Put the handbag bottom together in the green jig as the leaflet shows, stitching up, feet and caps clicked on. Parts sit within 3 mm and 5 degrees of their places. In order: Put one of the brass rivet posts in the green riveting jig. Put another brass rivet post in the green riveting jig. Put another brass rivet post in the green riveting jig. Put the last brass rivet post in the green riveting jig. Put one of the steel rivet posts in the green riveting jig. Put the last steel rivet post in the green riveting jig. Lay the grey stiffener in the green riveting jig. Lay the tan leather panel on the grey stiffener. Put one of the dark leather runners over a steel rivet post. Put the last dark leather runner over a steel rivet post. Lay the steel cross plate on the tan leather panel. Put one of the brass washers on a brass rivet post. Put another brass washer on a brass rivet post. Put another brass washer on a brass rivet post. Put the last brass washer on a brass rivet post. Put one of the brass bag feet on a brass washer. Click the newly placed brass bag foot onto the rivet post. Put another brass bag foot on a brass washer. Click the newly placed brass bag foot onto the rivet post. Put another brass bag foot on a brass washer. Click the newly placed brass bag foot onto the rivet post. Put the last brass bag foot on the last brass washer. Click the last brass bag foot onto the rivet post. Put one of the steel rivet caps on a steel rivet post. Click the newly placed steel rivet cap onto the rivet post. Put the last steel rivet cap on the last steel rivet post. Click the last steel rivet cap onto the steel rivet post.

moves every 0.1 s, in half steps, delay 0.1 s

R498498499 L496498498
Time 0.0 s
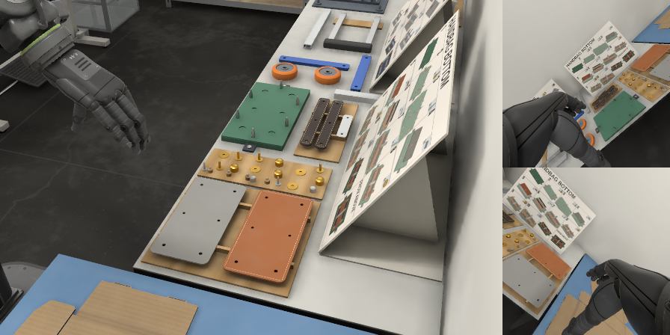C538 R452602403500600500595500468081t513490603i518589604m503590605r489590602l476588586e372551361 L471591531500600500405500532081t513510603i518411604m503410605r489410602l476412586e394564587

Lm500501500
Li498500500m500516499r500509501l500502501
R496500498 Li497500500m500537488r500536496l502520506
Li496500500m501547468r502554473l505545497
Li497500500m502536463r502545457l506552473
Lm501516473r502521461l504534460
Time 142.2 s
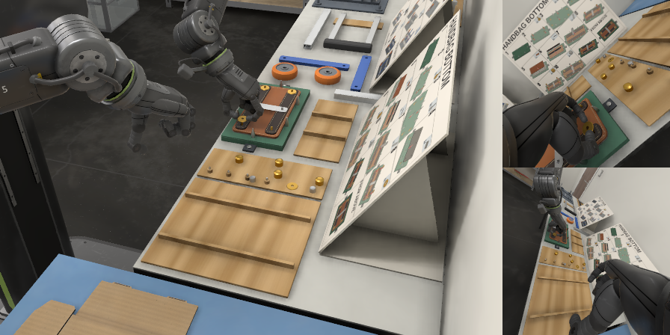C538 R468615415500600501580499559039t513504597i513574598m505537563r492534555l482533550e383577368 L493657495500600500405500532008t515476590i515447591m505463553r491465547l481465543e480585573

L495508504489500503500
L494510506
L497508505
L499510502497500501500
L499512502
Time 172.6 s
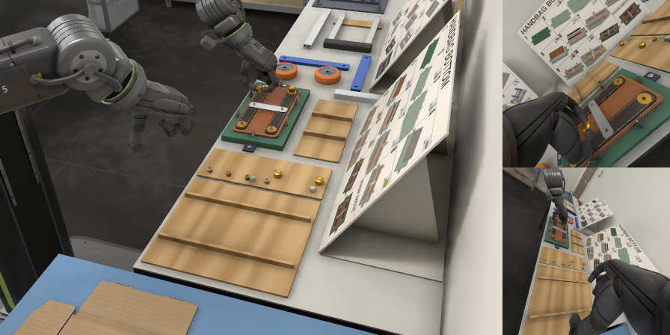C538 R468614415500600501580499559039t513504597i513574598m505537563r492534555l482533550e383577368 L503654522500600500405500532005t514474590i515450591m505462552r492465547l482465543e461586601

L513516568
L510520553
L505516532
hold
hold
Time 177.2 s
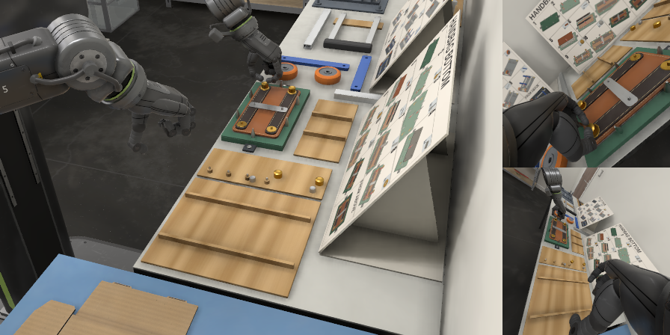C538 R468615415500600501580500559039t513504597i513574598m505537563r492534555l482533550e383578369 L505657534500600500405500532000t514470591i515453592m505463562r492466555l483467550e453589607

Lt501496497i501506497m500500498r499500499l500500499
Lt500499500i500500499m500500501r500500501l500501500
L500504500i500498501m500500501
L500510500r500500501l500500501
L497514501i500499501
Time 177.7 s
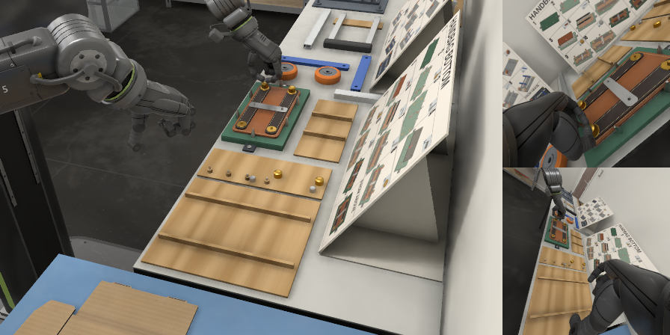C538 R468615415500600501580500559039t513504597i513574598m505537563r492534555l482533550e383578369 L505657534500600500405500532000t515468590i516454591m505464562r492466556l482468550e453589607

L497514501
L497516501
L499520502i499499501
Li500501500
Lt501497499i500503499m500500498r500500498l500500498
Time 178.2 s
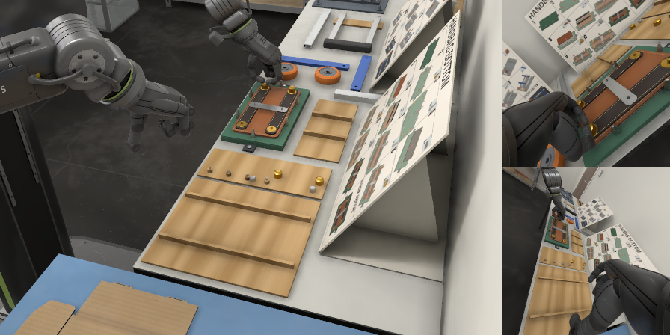C538 R467614415500600501580499559039t513504597i513574598m505537563r492534555l482533550e383577369 L505658534500600500405500532000t514468588i516453590m505463563r492466556l482467550e453590607

Lt501493498i501507498m500500497
Lt502488495i502511495r500500497
Lm500500497l501500498
Lm500500497r500500498
L496506503t502491497i501508497r500500498l501500498
L497494501i501507497m500500497r500500498l500500498
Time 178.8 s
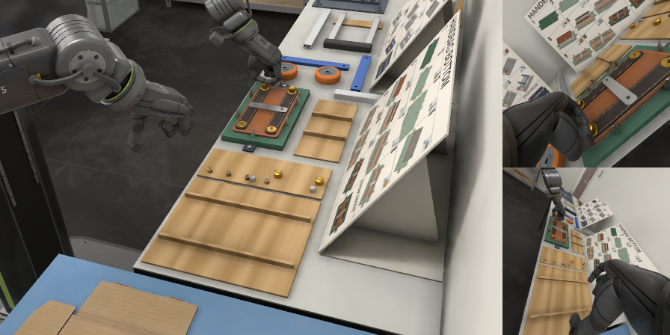C538 R468615415500600501580499559039t513504597i513574598m505537563r492534555l482533550e383578369 L505658534500600500405500532000t514466587i516456588m505463558r492466552l483467547e453590607

L498484492t502493498i501507498r500500498
L499480477i500506498m500500497r500500498l500500498
L501480448t501496498i499504498m500500499l500500499
L503486415t500504502i498498500m500500503r500500501l500500501
L507494387t499511502i497489502m500501506r500499504l500499503e593482412
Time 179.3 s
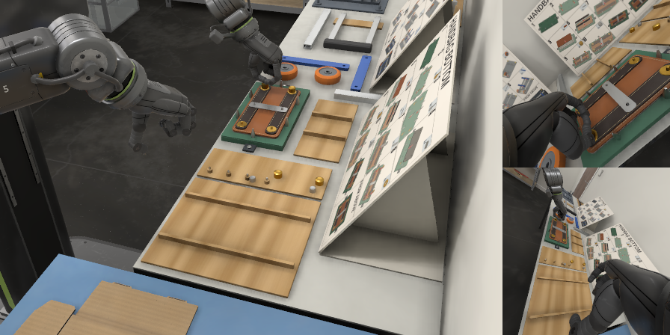C538 R468614415500600501580500559039t513504597i513574598m505537563r492534555l482533550e383578369 L506656529500600500405500532000t515465588i518457590m505463555r492467550l482467545e459588602

L507498370t500514503i498485502m500501506l500500504e599484392
L508498363t499512502i497487501m500500505r500500504e595488376
L507498362r500500502l500501502e583490372
L507498362t500503500r500500502
L504498363t500501499l500500501
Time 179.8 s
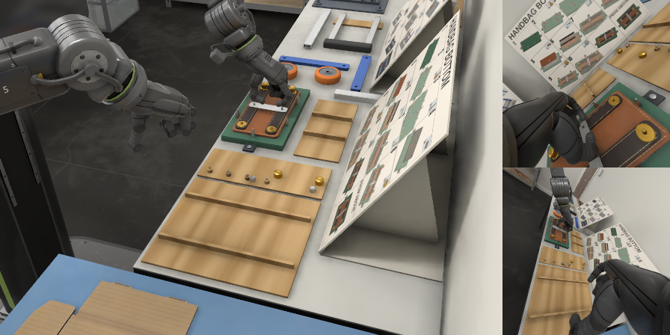C538 R468615415500600501580500559039t513504597i513574598m505537563r492534555l482533550e383577369 L508655501499600500405499532014t514479592i514441591m505464562r492466555l482467549e478585577

L505498361
L507498362e535506369
L507500365e525510366
L507504370e514512369
L505512391
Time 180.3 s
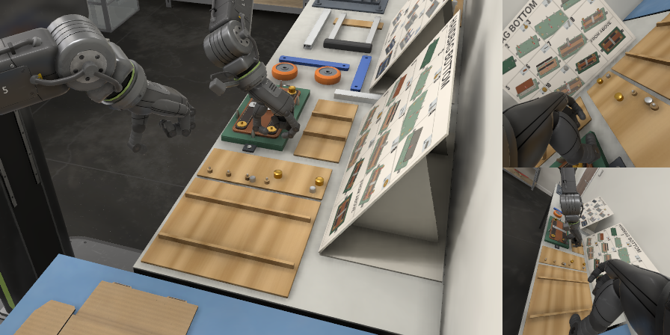C538 R468614415500600501580500559039t513504597i513574598m505537563r492534555l482533550e383577368 L509655472499600501405499532015t514480590i514441591m505464563r492466556l482467550e486587549

L503522420
L502520454
L502512480
hold
hold
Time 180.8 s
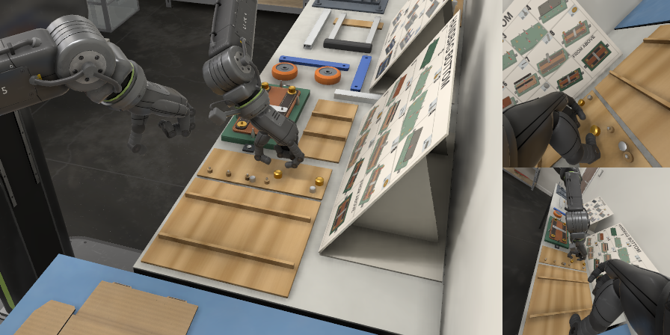C538 R468615414500600501580499559039t513504597i513574598m505537563r492534555l482533550e383577369 L510659458499600500405499532015t514480590i514441591m505464563r492466556l482467550e486590538

hold
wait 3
L500500504
L502500505
hold
hold
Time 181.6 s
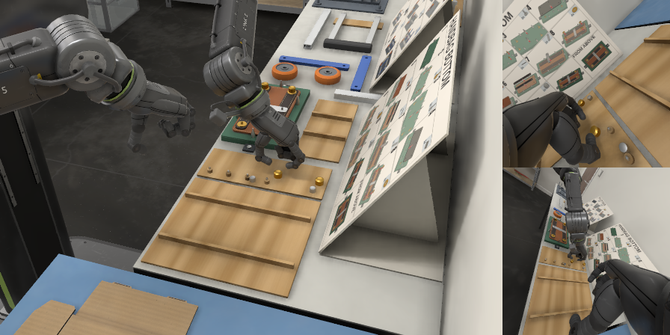C538 R468615415500600501580499559039t513504597i513574598m505537563r492534555l482533550e383577368 L510659458500600500405500532015t514480590i514441591m505464563r492466556l482467550e486590538

hold
L497510501t500497500i500503500
L497522501t500498499i500502499m500500499
L496528503t501495499i501504499m500500498r500500498l500500498
L498526504t500501500i500501500m500499500r499500500l501500500
L499520502t500499500i500502500m500499500r500500499
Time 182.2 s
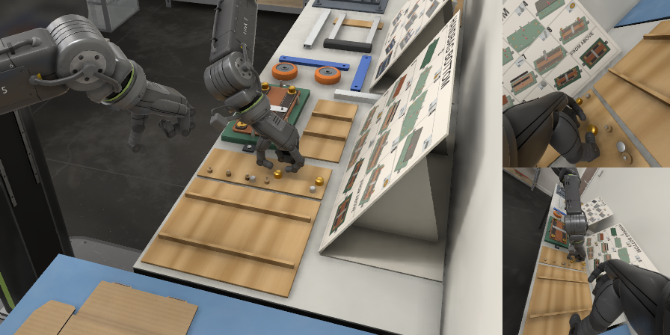C538 R468615414500600501580499559039t513504597i513574598m505537563r492534555l482533550e383577368 L510663458500600500405500532010t514477590i515444591m505464561r492466555l482467549e486593537

L499512502499500497500t500501501i500500501m500500501r500500501l500500501
Lt500499500i500501500
Li500500501
L499500502
hold
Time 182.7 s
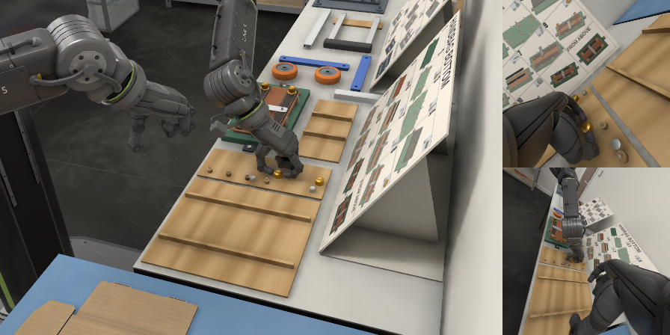C538 R468615415500600501580499559039t513504597i513574598m505537563r492534555l482533550e383577368 L510665458501600500405501532010t514476590i514444592m505464562r492466555l482467550e485594537

Lt500496501i500505500
hold
Lt500496500i501506499
Lt500502499i500501499
Lt501499498i501503498m500500499r500500499
Lt501496497i501505497m500500497r500500497l501500498
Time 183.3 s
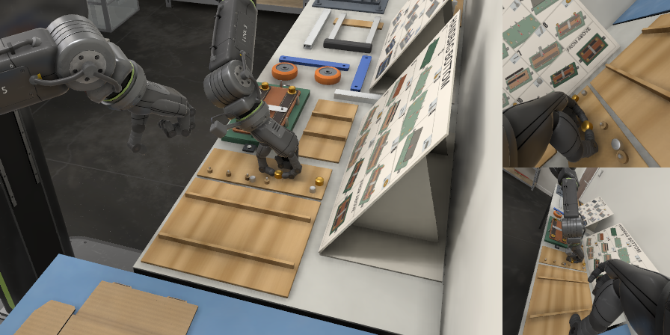C538 R468615415500600501580499559039t513504597i513574598m505537563r492534555l482533550e383577368 L510665458501600500405501532006t514474591i515448592m505464562r492466555l482467550e485594537

L496490503t501494498
L496474503i500505498m500500497
L495458509i501505498m500500497r500500498l501500498e502470508
L491446520r500500498
L484448537t500495498i501506498m500500497r500500498l500500498
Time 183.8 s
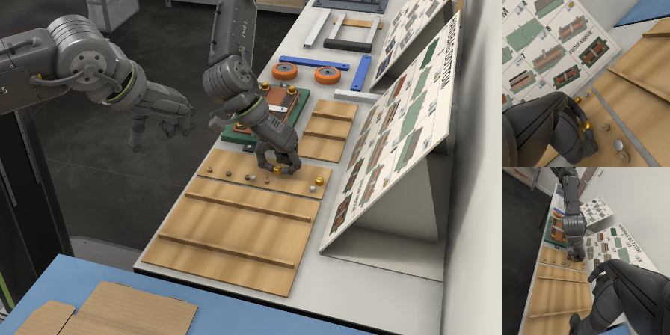C538 R468615414500600501580499559039t513504597i513574598m505537563r492534555l482533550e383578368 L510662458501600500405501532005t515474590i515449591m506464558r492466552l483467548e486592538

L475458555r500500498l500500498
L470474568
L466486575m500500498r500500498l500500498
L464494578
L464498578501500503500e491490568
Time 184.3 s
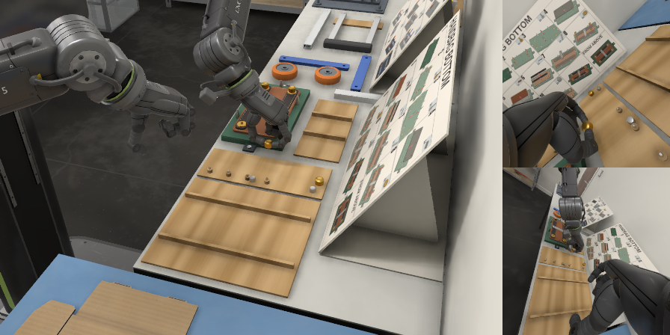C538 R468615415500600501580499559039t513504597i513574598m505537563r492534555l482533550e383578369 L505654470501600499405501532004t515474590i515450592m506463555r492466549l482467544e485587553

L464498578m500499499r499499499l500499499
L464500578
L464504578
L464506578
L468512571r500499499l500499499
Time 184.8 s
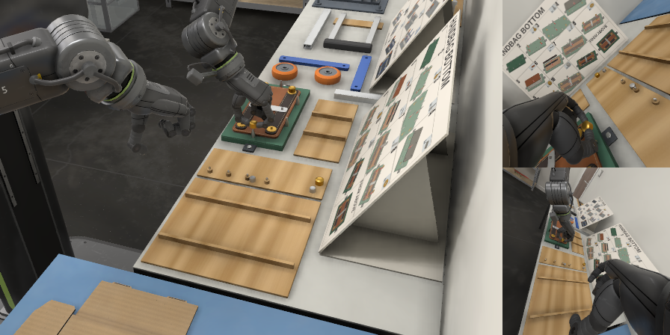C538 R468615415500600501580499559039t513504597i513574598m505537563r492534555l482533550e383577368 L498654487500600499405501532005t515474590i515450592m506463553r491465548l482466543e482586568

L473520558
L482520538
L489514519
hold
L496500503
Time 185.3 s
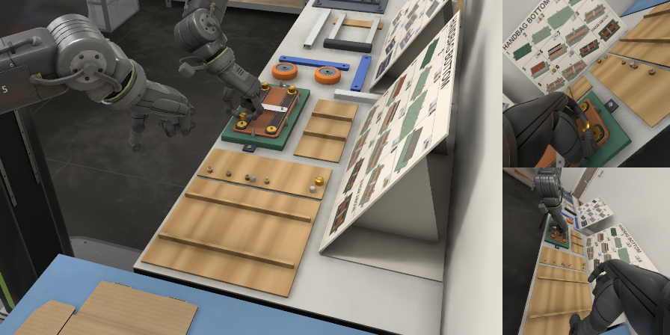C538 R468615415500600501580499559039t513504597i513574598m505537563r492534555l482533550e383577368 L493657496500600500405500532005t515474590i515450592m506463553r491465547l482465542e479588575

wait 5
L498500499
hold
hold
hold
L496504503
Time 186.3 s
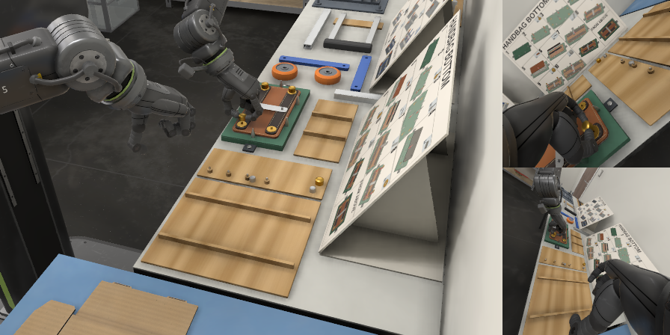C538 R468615415500600501580499559039t513504597i513574598m505537563r492534555l482533550e383577368 L493657496500600500405500532005t515474590i515450592m506463553r491465547l482465542e479588575

L495508504
L495510504
L496510503e502498496
L499508502e502500496
L499506502e502498496
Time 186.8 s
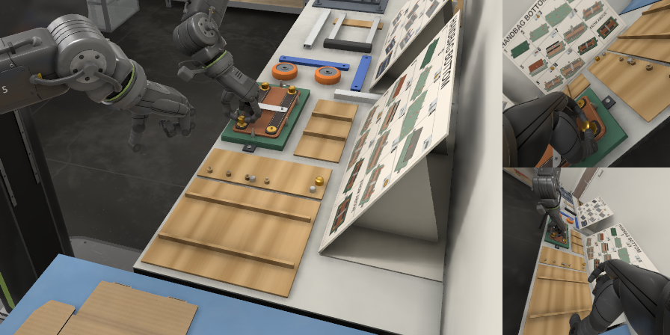C538 R468615415500600501580499559039t513504597i513574598m505537563r492534555l482533550e383577368 L493659496500600500405500532005t515474590i515450592m506463553r491465547l482465542e479589575

Le500504496
hold
hold
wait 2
Lt500497499i500503498
L499500502t500499500i500501500
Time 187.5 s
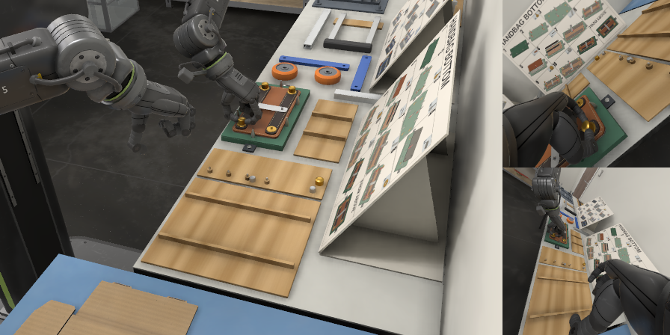C538 R468615415500600501580499559039t513504597i513574598m505537563r492534555l482533550e383578369 L493660496500600500405500532005t515474590i515450592m506463553r491465547l482465542e479589575

Lt500501500i500499500
Lt500502500i500498500
Lt500503500i500498500
Li500498500
L498500499
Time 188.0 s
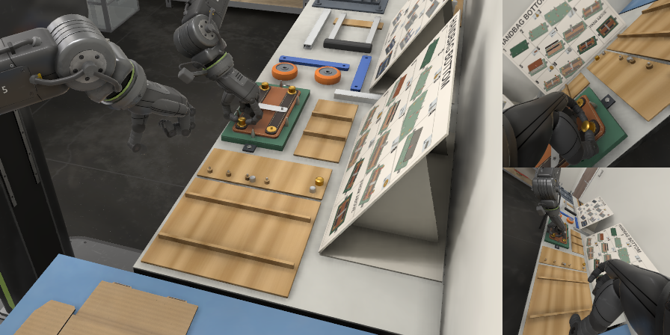C538 R468615415500600501580499559039t513504597i513574598m505537563r492534555l482533550e383578369 L493660496500600500405500532009t514476590i515447592m506463553r491465547l482465542e479589575

Lt500499500i500498500m500501504r500502502l500501501
Lm500501506r500501505l500502504
Lm500501506r500501504l500501503
L499492502m500500505r500500503l501501505
L498480504r500500502
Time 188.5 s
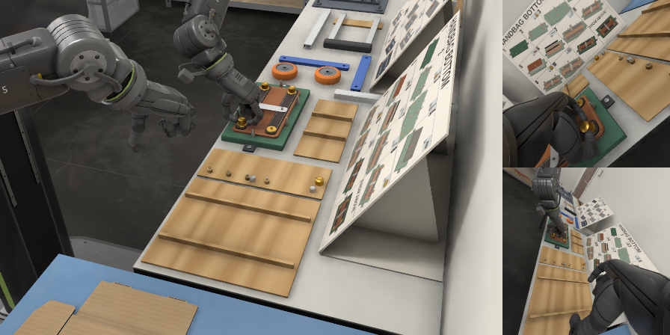C538 R468615415500600501580499559039t513504597i513574598m505537563r492534555l482533550e383578369 L493660496500600500405500532009t514476590i515445592m506464559r492466551l482467546e480589575

L498474504t500495500i500505499m500500503r500500504l501500504
Ll500500502
Li500505500
Li500504500
hold
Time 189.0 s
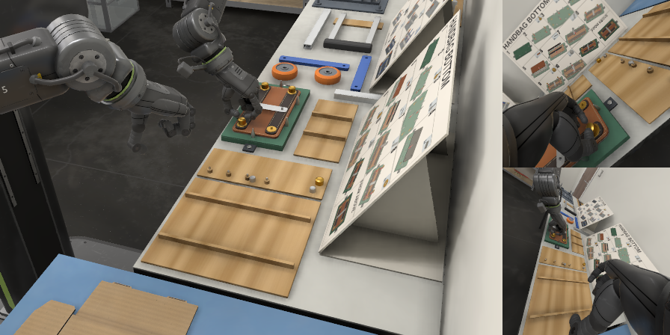C538 R468615415500600501580499559039t513504597i513574598m505537563r492534555l482533550e383578369 L493657496500600500405500532002t514472590i515450592m506464563r492466555l482467550e479587576

Lt500499500
Lt500497500i500501500
Lt500500499i500502499
Lt501495497i501507497m500500498r500500499l500500499
Lt501500500i500501500m500499500r500501500l501500500
L499500502t501495499i501503499m500500499r500500499l500500499
